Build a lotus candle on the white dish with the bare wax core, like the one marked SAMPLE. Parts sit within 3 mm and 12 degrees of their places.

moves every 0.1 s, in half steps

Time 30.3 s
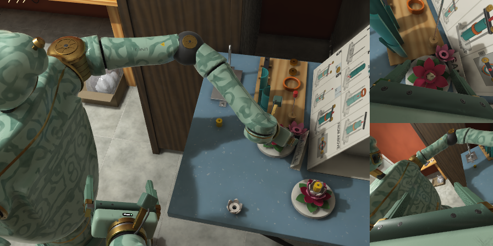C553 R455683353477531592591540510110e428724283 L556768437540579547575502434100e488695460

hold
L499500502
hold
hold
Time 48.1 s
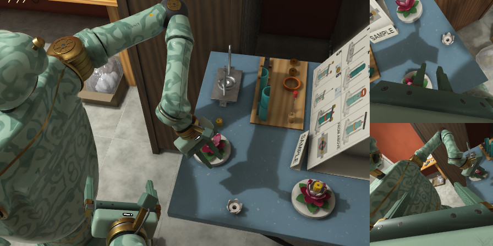C553 R455683353477531592591540509110e428724283 L505755403548585476426524438043e478686488

L535508428480468508530
L533508427481468507500
L533508427481468507500
L535508428480468508500
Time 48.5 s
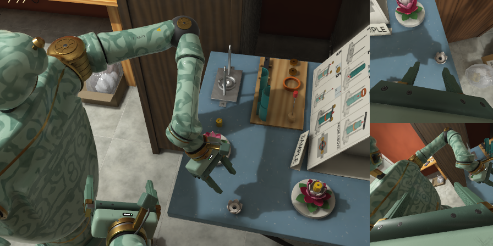C553 R455683353477531592591540509110e428724283 L512757387548584476442510419057e485691473

L531514435483470507500
L525522448486474506500
L516526466489482504500
L509524486
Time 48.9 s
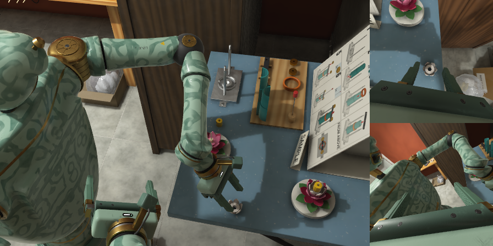C553 R455683353477531592591540510110e428724283 L517761377548585477456500410057e488697462

L503518499498498499500
L499510502
L500504500
L500502500
